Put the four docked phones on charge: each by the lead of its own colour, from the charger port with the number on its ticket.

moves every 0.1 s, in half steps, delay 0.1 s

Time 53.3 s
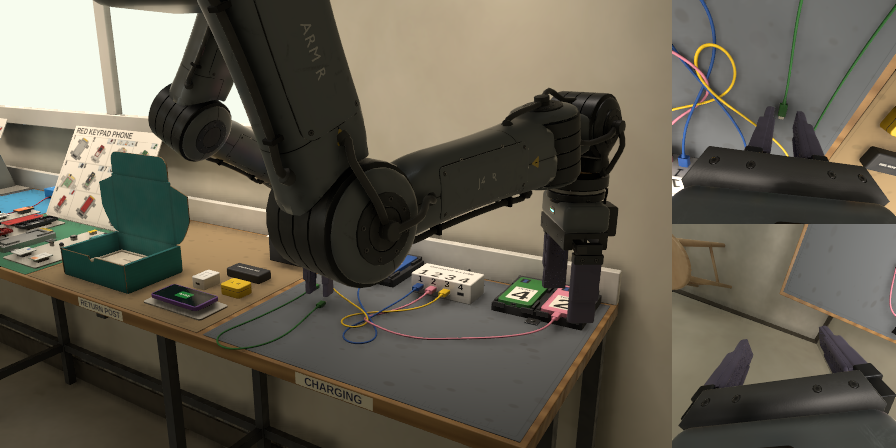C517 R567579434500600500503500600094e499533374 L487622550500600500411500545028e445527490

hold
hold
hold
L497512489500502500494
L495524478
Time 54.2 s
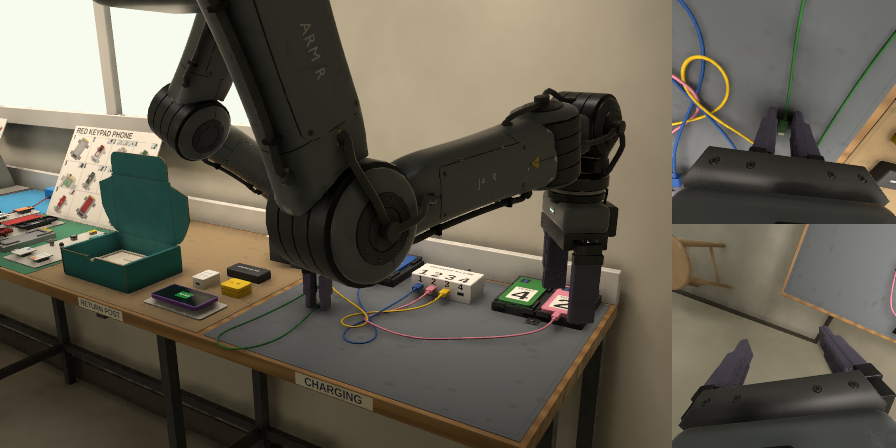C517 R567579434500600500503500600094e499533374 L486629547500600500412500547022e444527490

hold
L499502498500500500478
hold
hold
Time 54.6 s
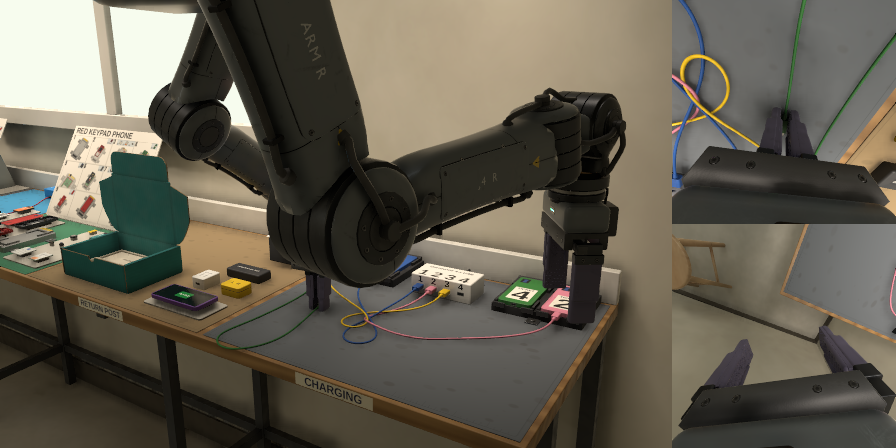C517 R568579434500600500503500600094e499533374 L487629547500600500412500547011e444527489

hold
hold
hold
L504478499
L514456495
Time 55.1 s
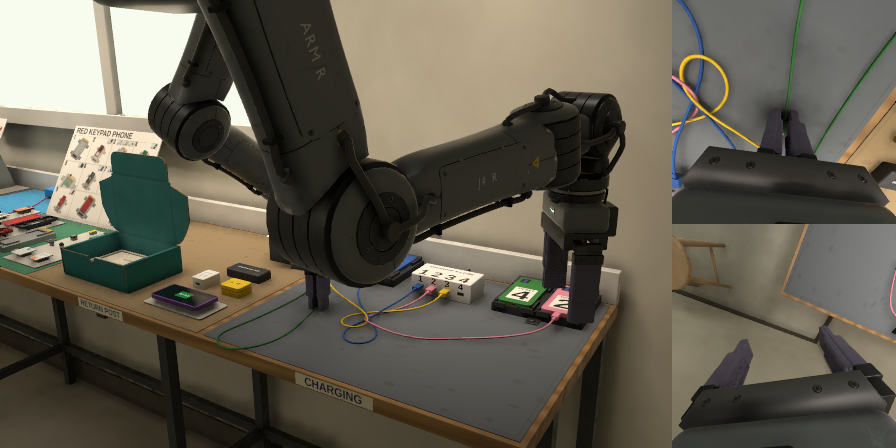C517 R567579434500600500503500600094e499533374 L486629547500600500412500547011e443527489

L542446490500502500500
L570452482500504500500
L590472477500504500500
L599490473498504500500
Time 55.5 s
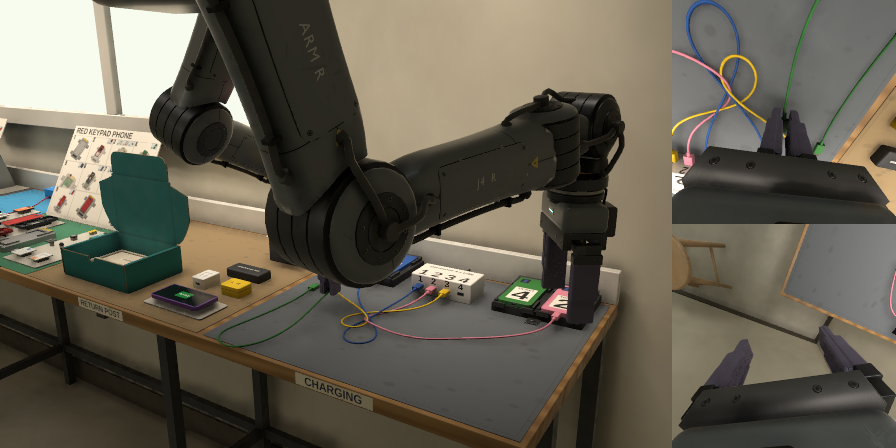C517 R567579434500600500503500600094e499533374 L497618544500600501413500548011e449530486

L601498473500504500500
L601500473500504500500
L600500471500504500500
L600500471500504498500
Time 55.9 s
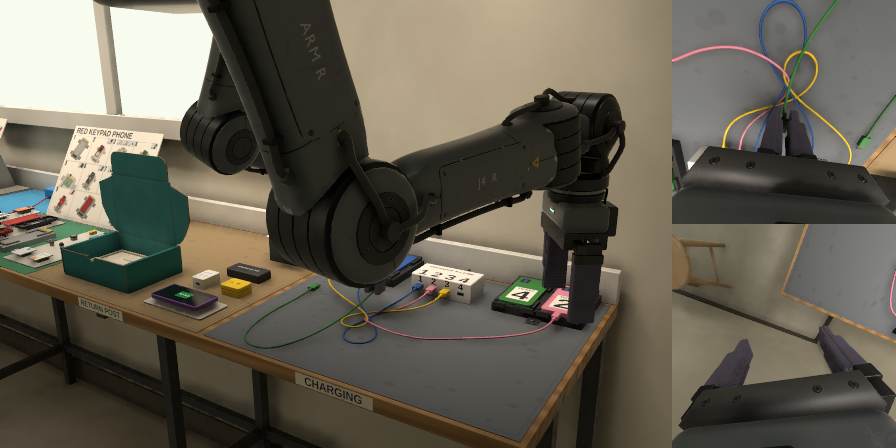C517 R567579434500600500503500600094e499533374 L520618538500600500414500551011e460534487

L600500471500504498500
L600500471500504500500
L602500471500504500500
L599498473500504500500
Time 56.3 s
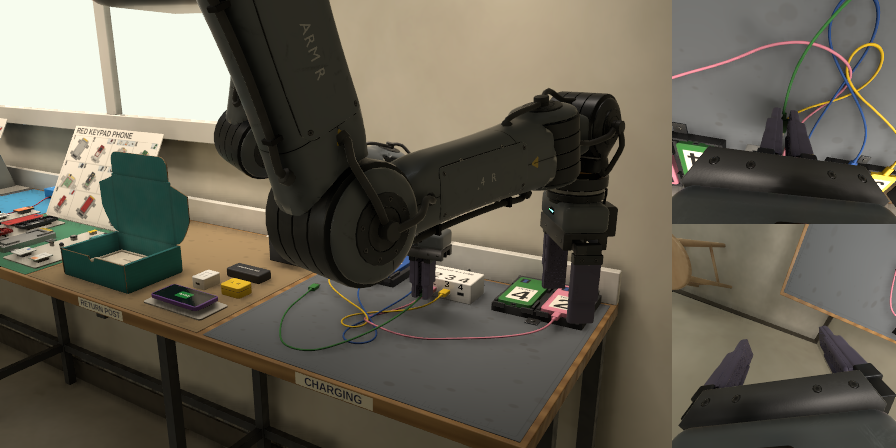C517 R567579434500600500503500600094e499533374 L542618531500600500416500554011e472536491

L599498473500504500500
L599502473500504500500e573496528
L596514478
L588524487
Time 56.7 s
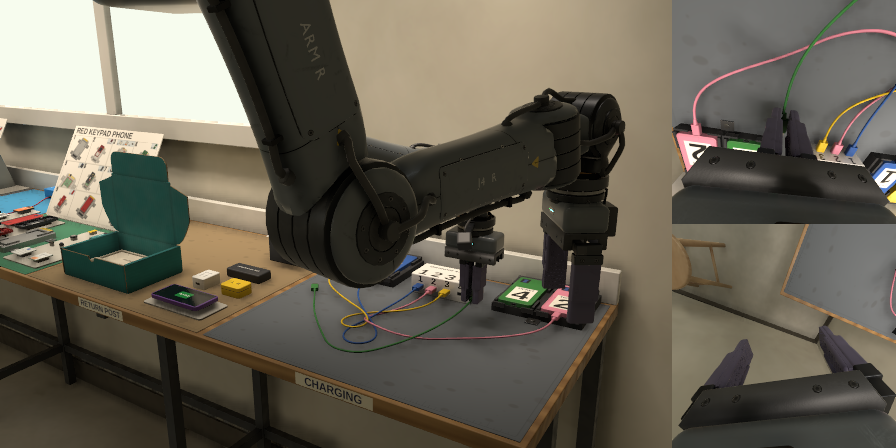C517 R567579434500600500503500600094e499532374 L564619525499600500417499556011e489535497

L561530505
L532528520
L510518519
hold
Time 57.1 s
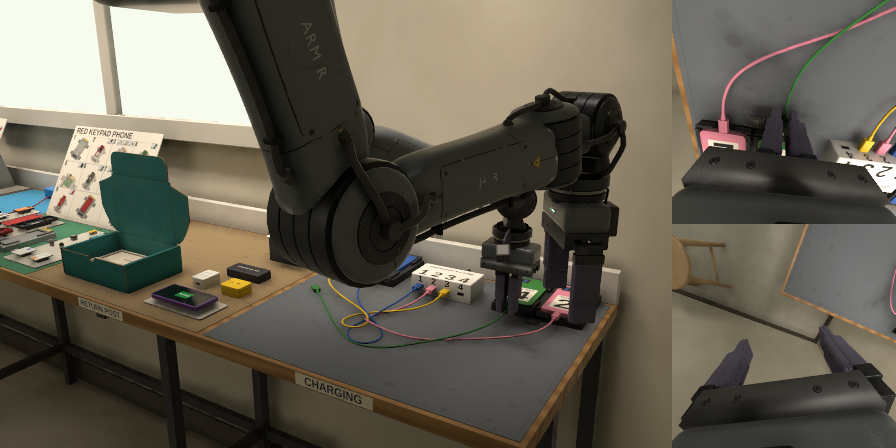C517 R567579434500600500503500600094e499532374 L575625527499600500417499556011e500532502

hold
L500500500
hold
hold
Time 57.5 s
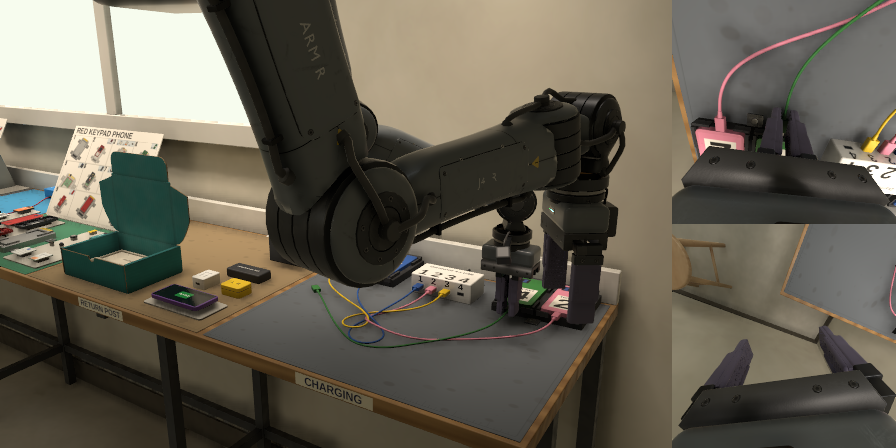C517 R567579434500600500503500600094e499532374 L575625527500600500417500556011e499532502

L505498505
L509498513
L513494522500500498500
L517492525501500496500
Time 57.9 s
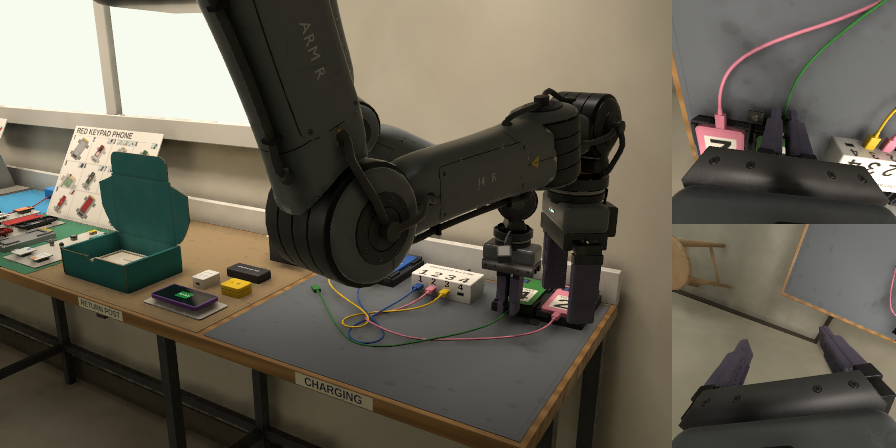C517 R567579434500600500503500600094e499532374 L576625528500600500417500556011e501532503

L521486532503496495500
L526482537506496493500
L524482535
L523482532
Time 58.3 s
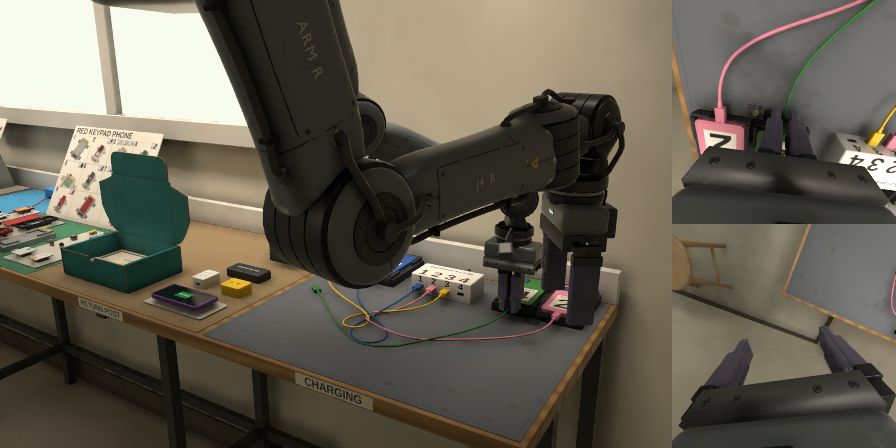C517 R567579432500600500503500600094e499532374 L577625530500600499417501556011e503531504

L511492515505498497500
L500500498504500499500
L497502495502500500500
L497502495
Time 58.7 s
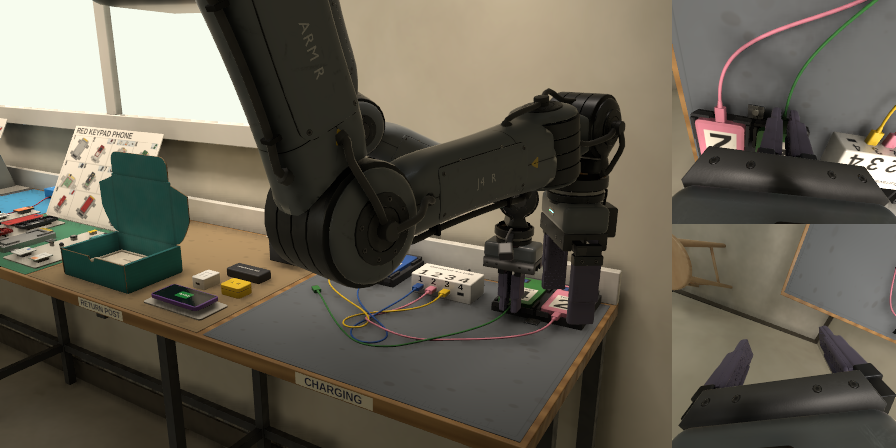C517 R568579434500600500503500600094e499532374 L577624530500600500417500556011e502531503

hold
hold
L499502498500502500510
L499502498500502500506
hold
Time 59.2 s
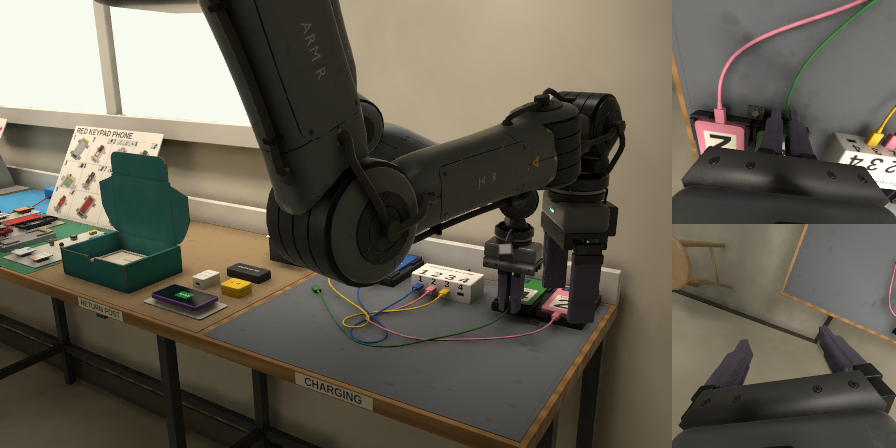C517 R567579434500600500503500600094e499532374 L577625530500600500418500557011e502531503

hold
hold
hold
hold
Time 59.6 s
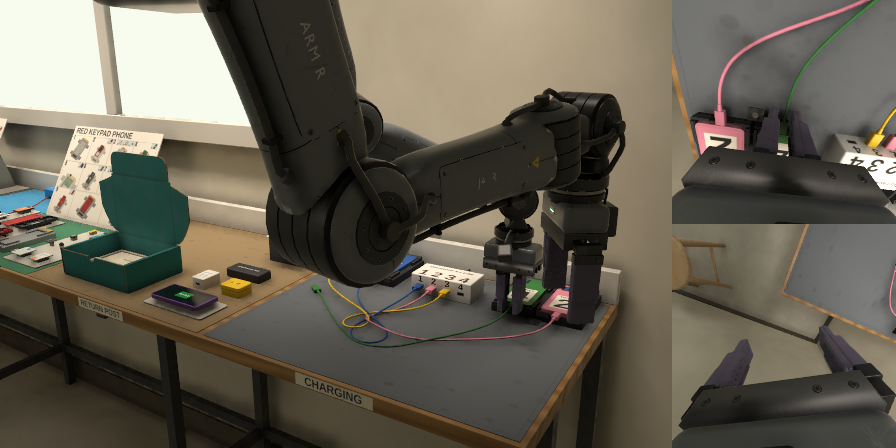C517 R567579434500600500503500600094e499532374 L577625529500600500418500557017e502531503

hold
L496488501500498500500
L491468502
L468464513500492500500
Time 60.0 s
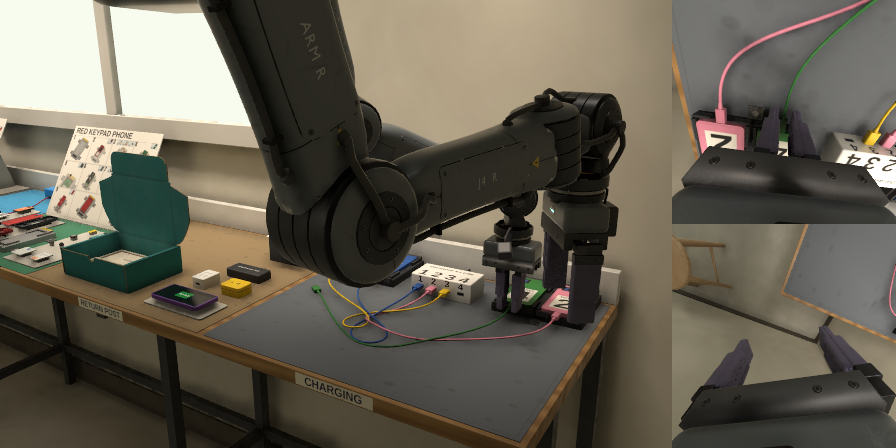C517 R567579434500600500503500600094e499532374 L576621529500600500417500556017e499532502

L434476527500482500500
L408490539500474500515
L401498542500472500500
L404500540500472500500e440506483
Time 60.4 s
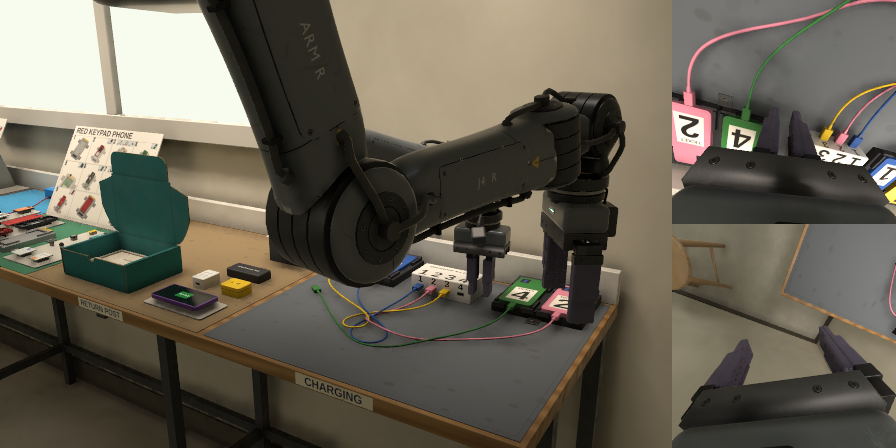C517 R567579434500600500503500600094e499532374 L559618537501600500409500541017e485535497

L404502540500472502500
L403502542500472502500
L404502538500472500500
L404502538500474500500
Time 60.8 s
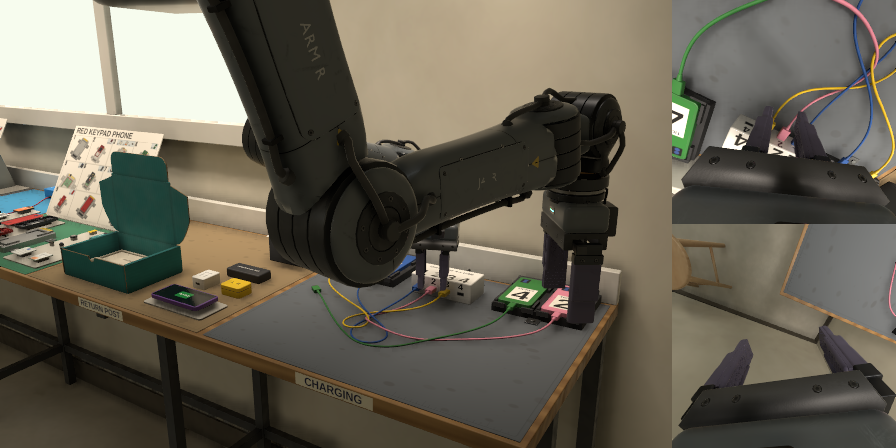C517 R567579434500600500503500600094e499532374 L537618546500600500402500520032e475536492

L404502540500474500500
L403502542500472500500
L404502540502472500500
L404502538501472502500
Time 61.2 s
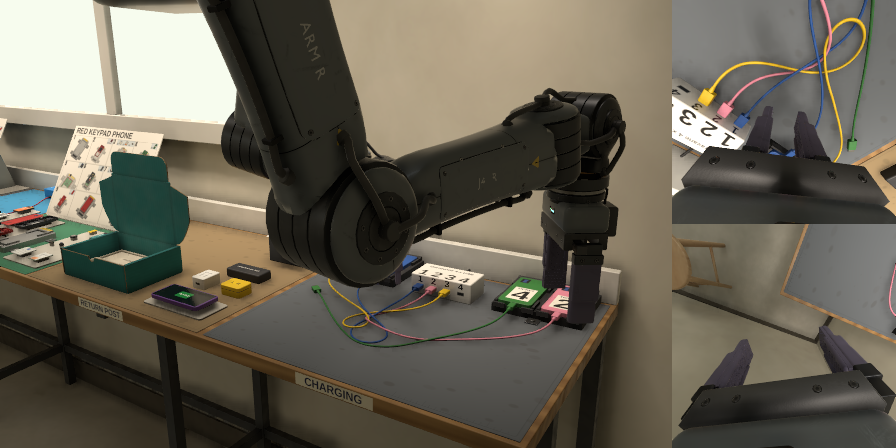C517 R567579434500600500503500600094e499532374 L516619555501600500400501500032e468535488

L404500540500472502500e481496502
L406502541500472500500
L406506541500474500500
L417512535500476500500
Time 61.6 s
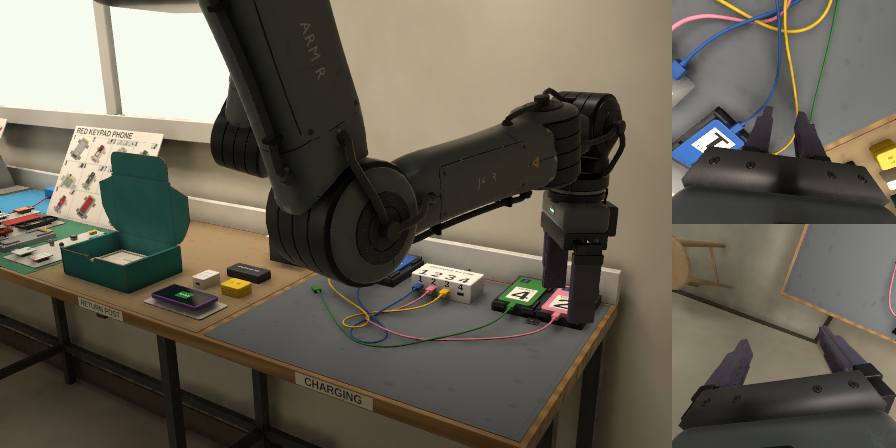C517 R567579434500600500503500600094e499532374 L494619564500600500402500479032e465535489

L438518528500480500500
L461516517500488500500
hold
L498502501
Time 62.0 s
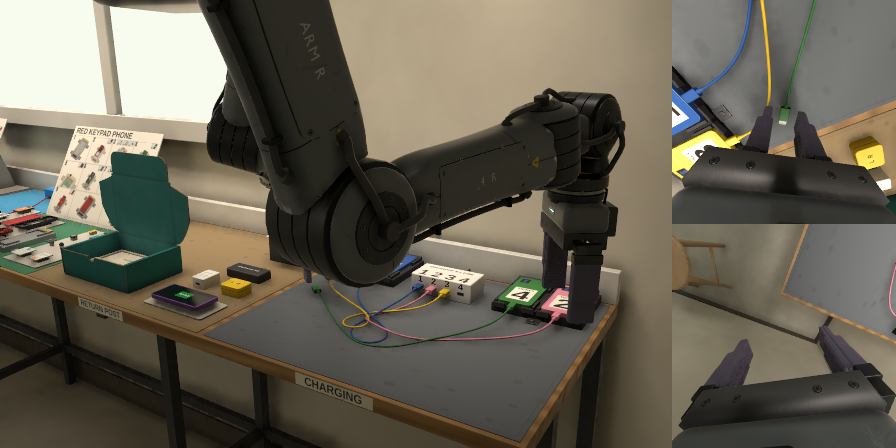C517 R567579434500600500503500600094e499532374 L485622568501600500405500469032e463534492

hold
hold
L500518500500500500490
L500536498
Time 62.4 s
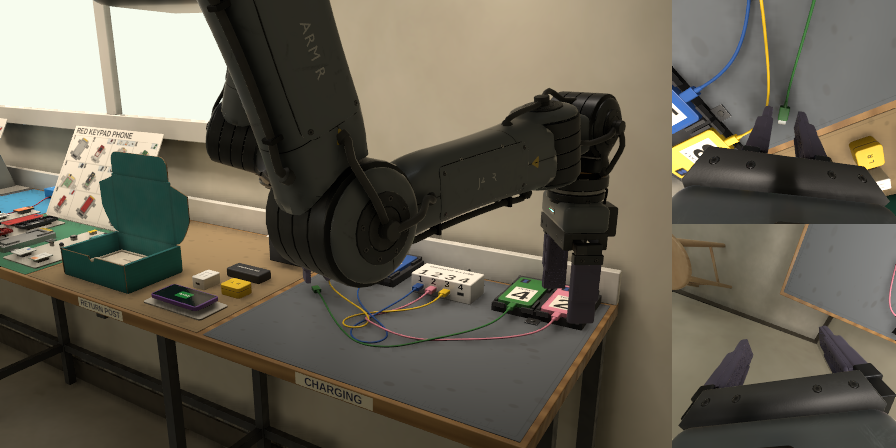C517 R567579434500600500503500600094e499532374 L485624568500600500405500469032e463534492

L500534498
L498522500
L498512500
hold
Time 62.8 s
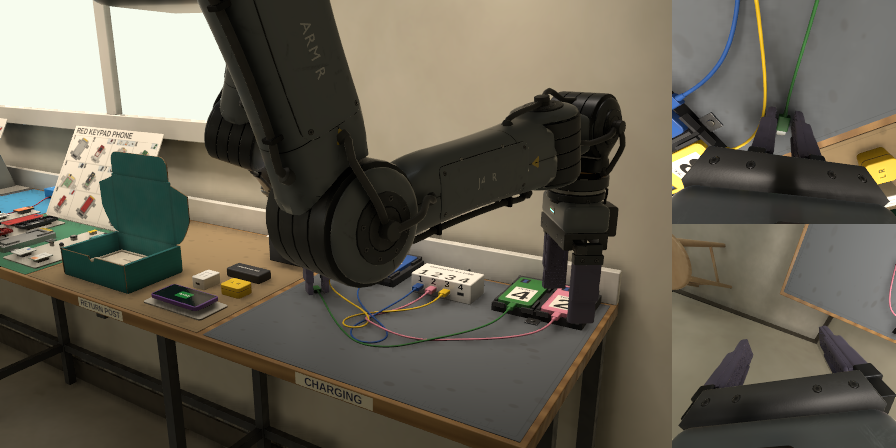C517 R567579434500600500503500600094e499532374 L485629568500600500405500469022e462533494

hold
L500502500502500500478
hold
hold
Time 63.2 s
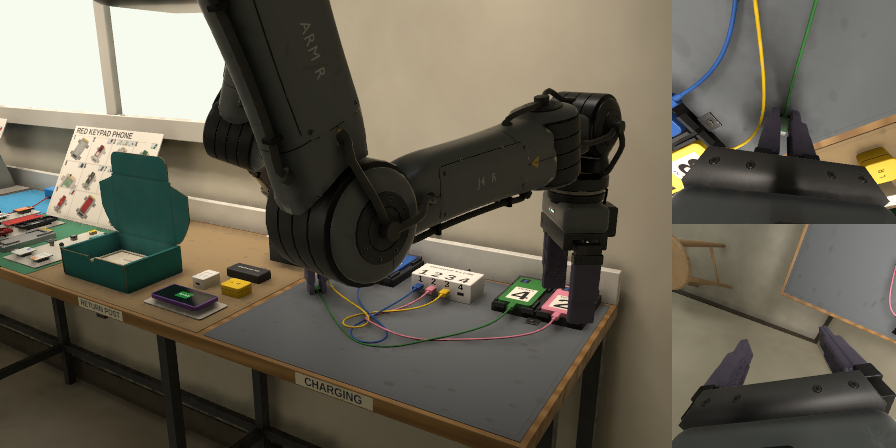C517 R567579434500600500503500600094e499532374 L485629568500600501405500469015e462533494

hold
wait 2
L507478498498504500500
L516456494498512500500
L536448486500522500500
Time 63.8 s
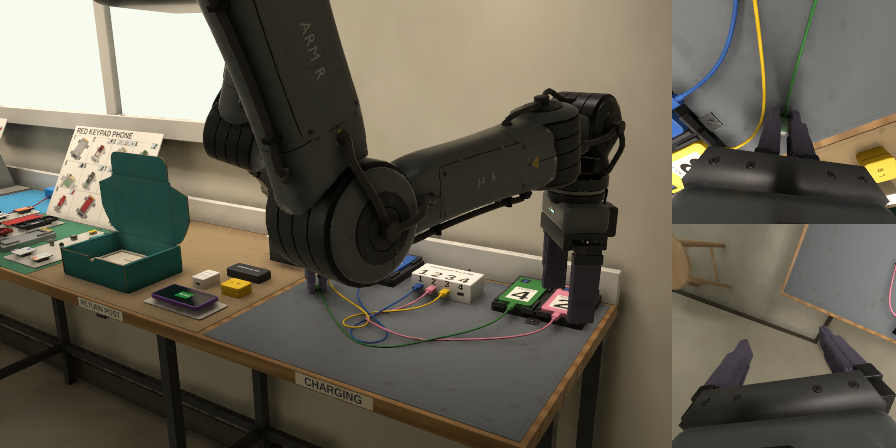C517 R567579434500600500503500600094e499532374 L486626567500600500404500471015e462534492

L558454473500530500500
L578470466500534500500
L586490461500536500500
L586498461500536500500e507500506
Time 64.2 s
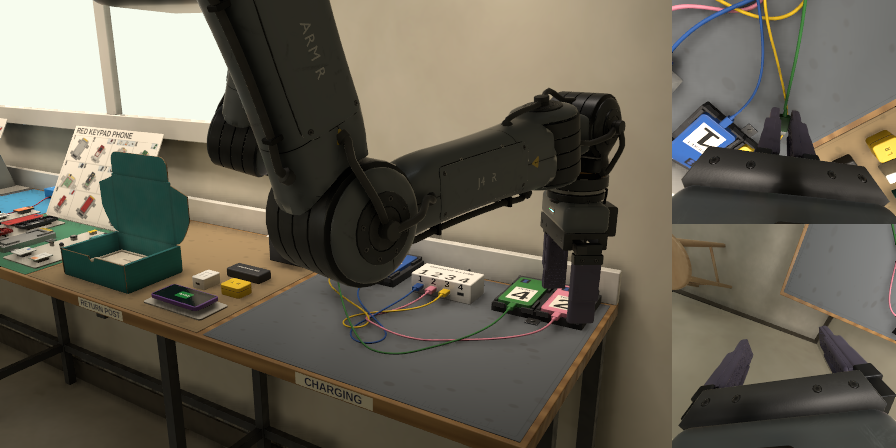C517 R567579434500600500503500600094e499532374 L497618562500600500400500491015e465535488

L586500461500536500500e507500512
L588500462500536500500
L588500460498534500500
L588500460498534500500
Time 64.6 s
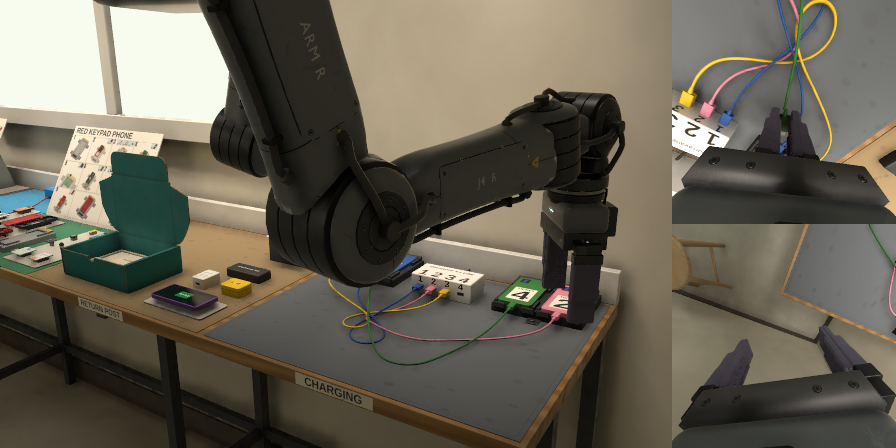C517 R567579434500600500503500600094e499532374 L516618554500600501402500519015e466535490

L588500462500536500500
L588500462500536500500
L586504461500534500500
L584516469500526498500
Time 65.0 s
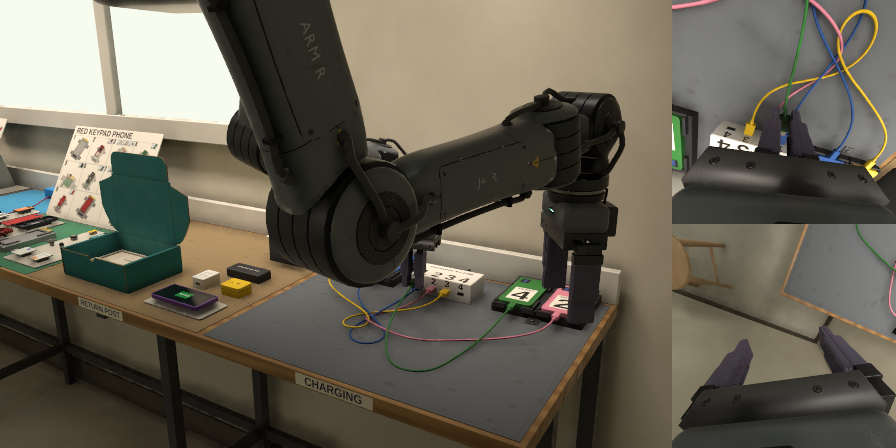C517 R567579434500600500503500600094e499532374 L536618545499600500410499544015e472535494

L577530480499516498500
L555534501498508500500
L531530518500502500500
L510516517
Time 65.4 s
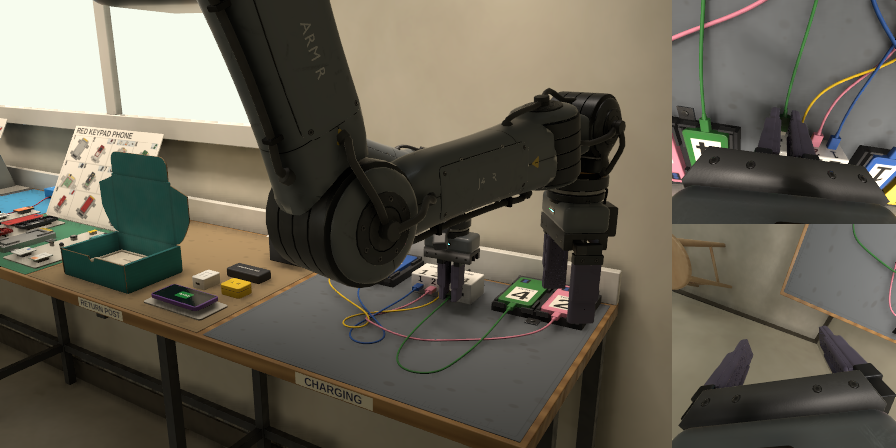C517 R568579434500600500503500600094e499532374 L553624541500600500418500557015e484534503

L501506506
hold
L500500500
L501498502
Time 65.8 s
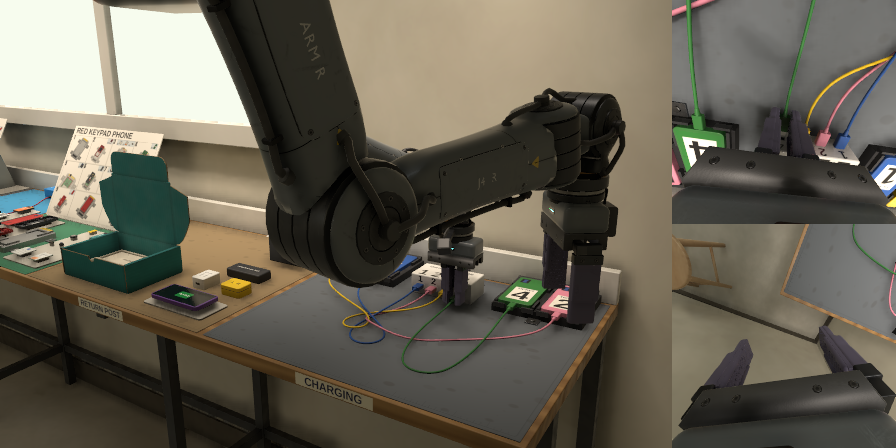C517 R567579434500600500503500600094e499532374 L553626543500600500417500556015e484533504

L504498507
L509496513
L516494520500500498500
L520492528503498497500
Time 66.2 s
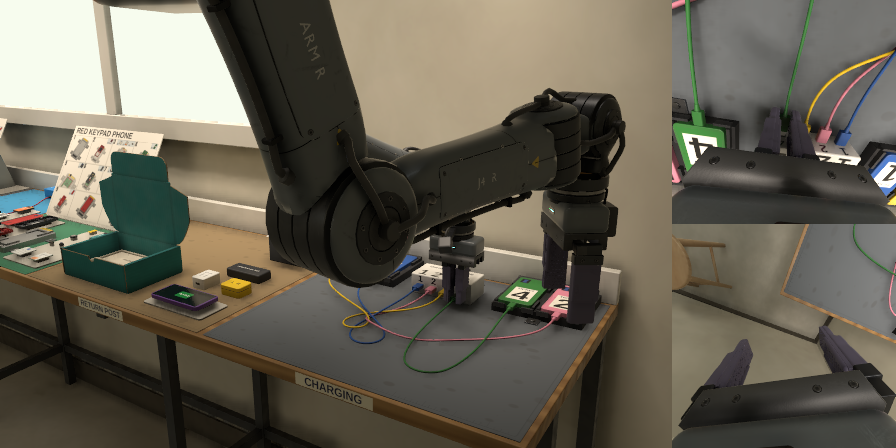C517 R567579434500600500503500600094e499532374 L554626544500600500418500557015e487533505

L524486535505496495500
L529482542506496493500
L526482537506498493500
L524482535
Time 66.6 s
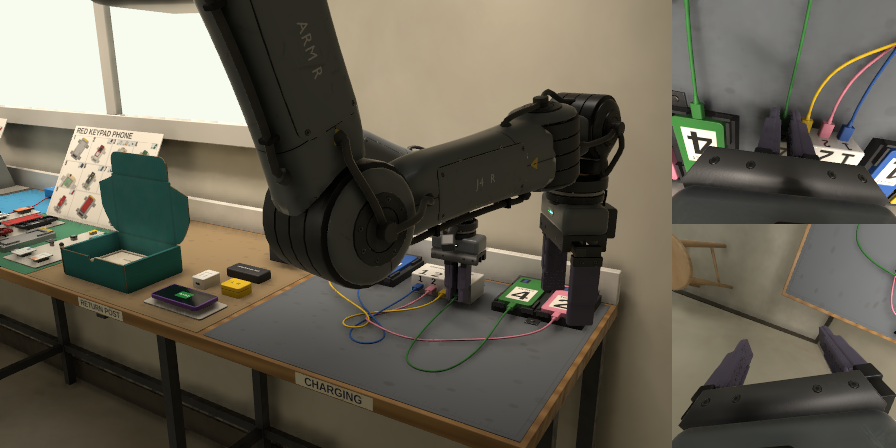C517 R567579432500600500503500600094e499532374 L555625546500600498417501556015e489532506

L514490518505498495500
L502498500504500499500
L500500498
hold
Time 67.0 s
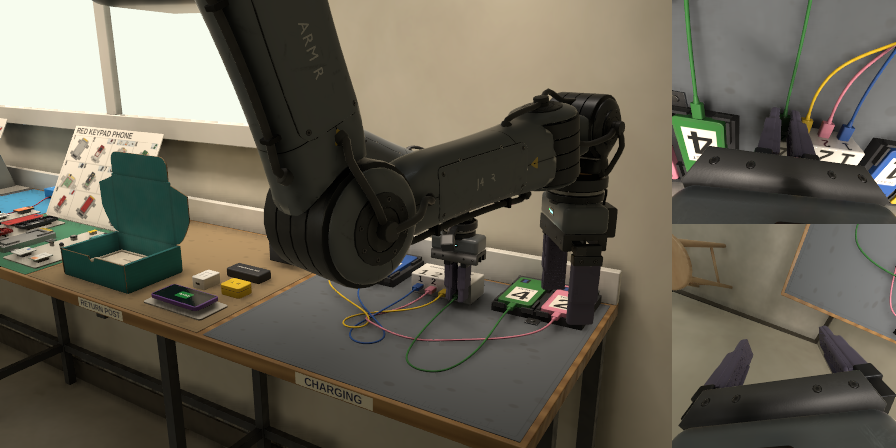C517 R567579433500600500503500600094e499532374 L555626546500600499417500556015e488533506

hold
L500498498
hold
L500498498500500500510
L500498498500500500506
hold
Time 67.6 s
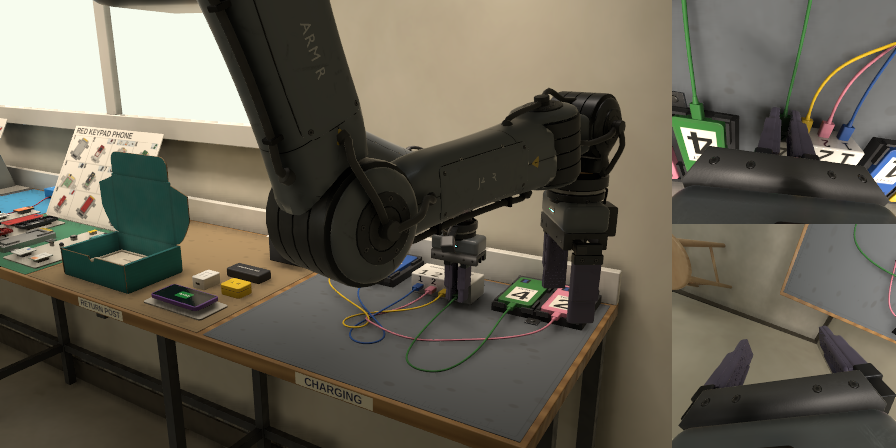C517 R567579434500600500503500600094e499532374 L555626546500600500417500556019e487533505

hold
L498498500
L499476498
L496448493
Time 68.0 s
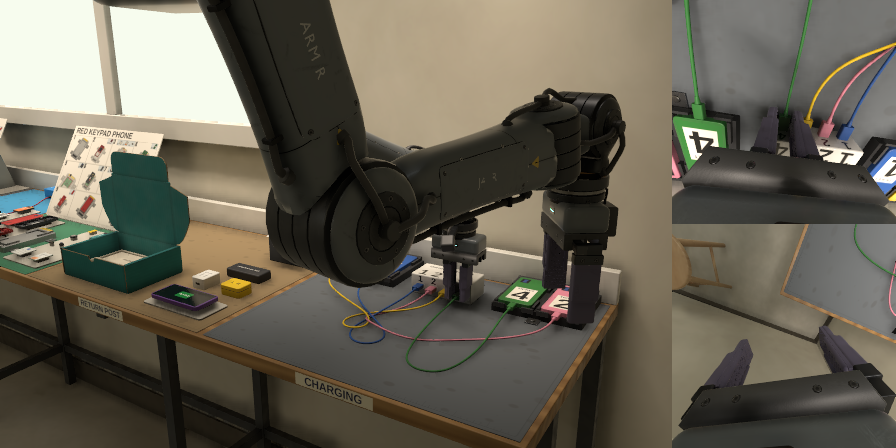C517 R567579434500600500503500600094e499532374 L555623545500600501417500556021e486533504

L484428473498500500500e478514455
L471422458498500500540e478516431
L465434456500500502540
L470454462500500502540
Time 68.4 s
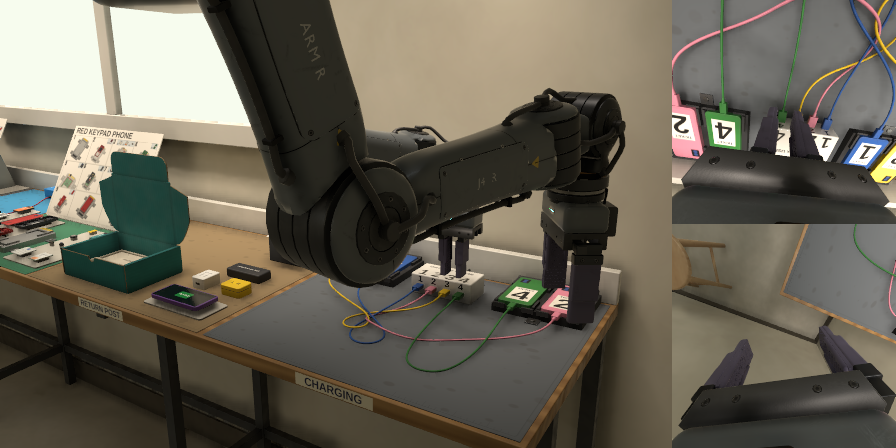C517 R567579434500600500503500600094e499533374 L551609539501600500417501556021e482536495

L485476478500500502540
L494494492500500502540
L500500500500500500540
L500500500500500500539
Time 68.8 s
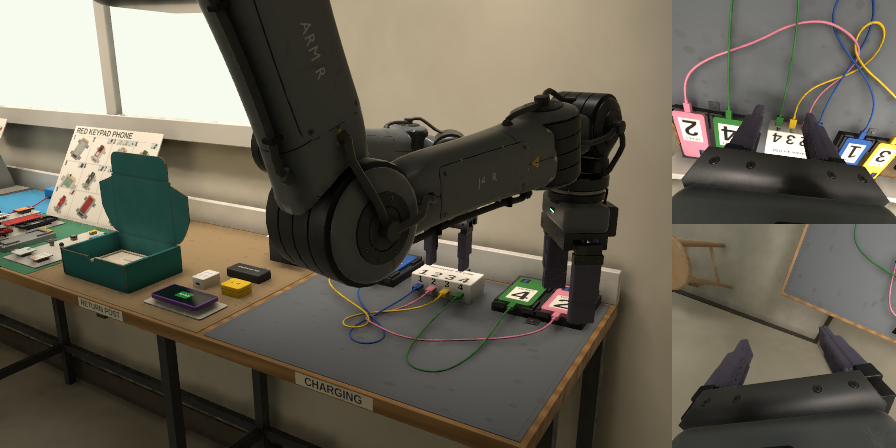C517 R568579434500600500503500600094e499532374 L548604535500600500417500556069e481537486

hold
hold
hold
hold
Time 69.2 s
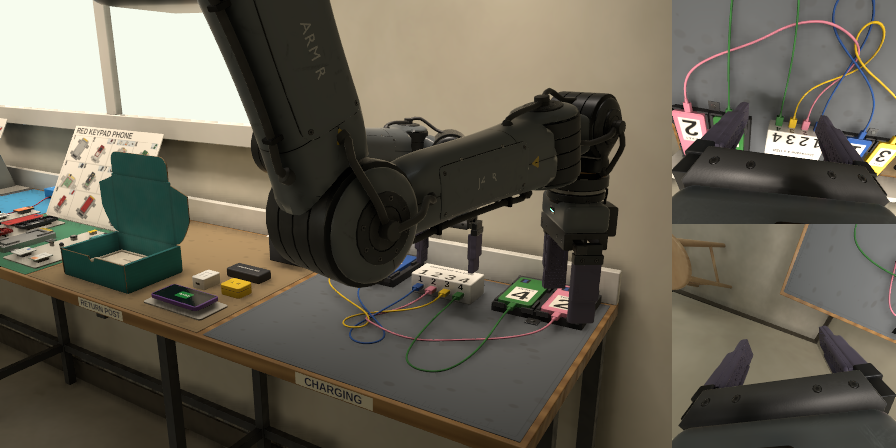C517 R567579434500600500503500600094e499532374 L548604535500600500417500556094e481537486

hold
hold
hold
hold
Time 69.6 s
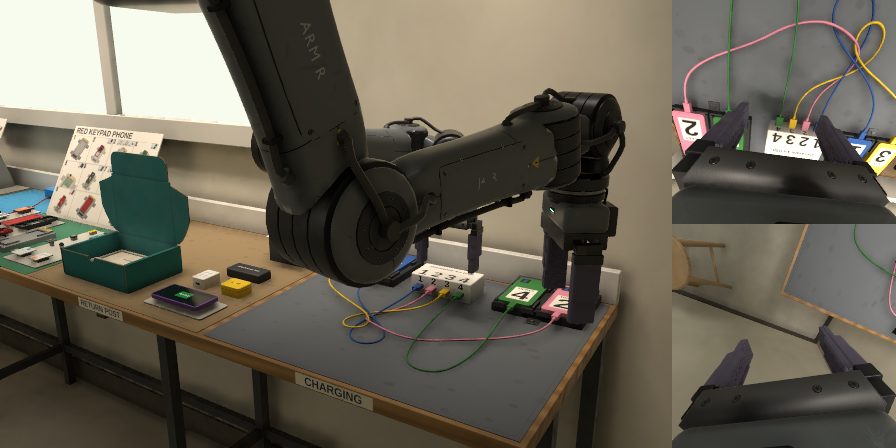C517 R567579434500600500503500600094e499532374 L548604535500600500417500556094e481537486

hold
hold
hold
hold
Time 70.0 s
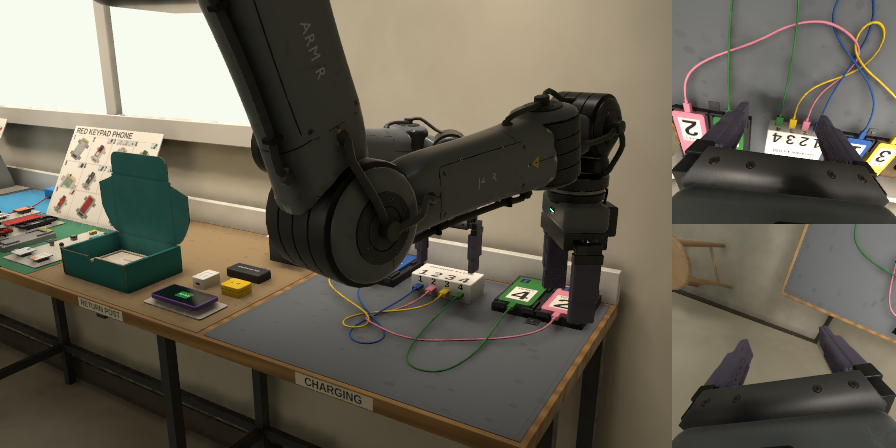C517 R567579434500600500503500600094e499532374 L548604535500600500417500556094e481537486

done
